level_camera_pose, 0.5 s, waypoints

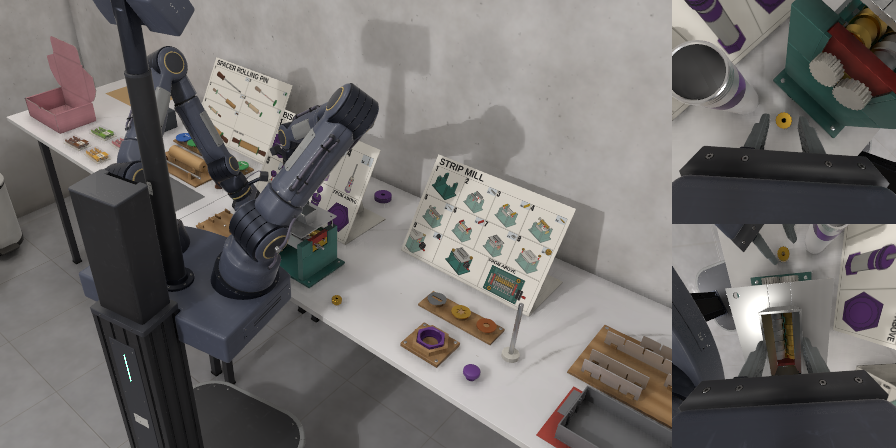R -106 965 1476, -1 100 0, 67 0 74, 49. L -213 1098 1582, 48 88 -2, -5 1 -100, 41. Base. Camera 1148, 0 57 82, 100 0 0
R473741619499600500567500574049 L447775645548588498495501400041 B500500500

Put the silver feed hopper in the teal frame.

R474742619500600500567500574039
